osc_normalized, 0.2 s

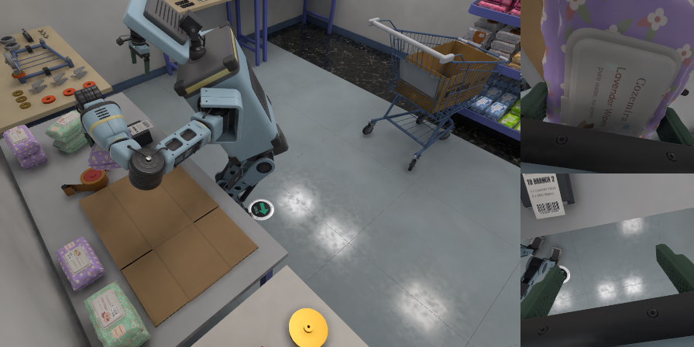R 418 -340 316, 20 0 -98, 59 -80 12, 110. L 437 283 332, 2 0 -100, 100 -1 2, 98. Base. Camera 10 1191 1098, -8 -68 -73, -99 13 -1

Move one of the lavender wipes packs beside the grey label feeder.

[0.000, 0.000, 0.000, 0.000, 0.000, 0.000, -1.00, 0.000, 0.000, 0.000, 0.000, 0.000, 0.000, -0.70, -0.100, 0.063, 0.196]
